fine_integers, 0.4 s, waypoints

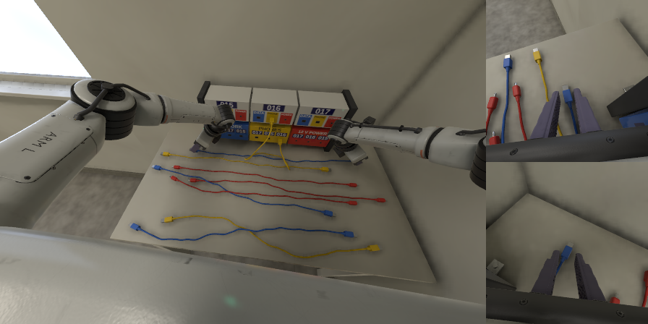R 614 -394 37, 26 -62 -75, -92 -39 1, 30. L 584 287 35, 11 60 -79, 98 -17 0, 27. Base. Camera 143 10 577, 58 8 -81, 14 -99 0
61403,-39384,3684,21783,-14406,8275,2971,58447,28716,3480,-20198,-16974,-6904,2670,0,0,0

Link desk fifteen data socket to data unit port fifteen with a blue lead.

61989,-40515,2019,21794,-14401,8312,2971,58478,28754,1777,-20178,-16929,-6947,2670,3,1,0
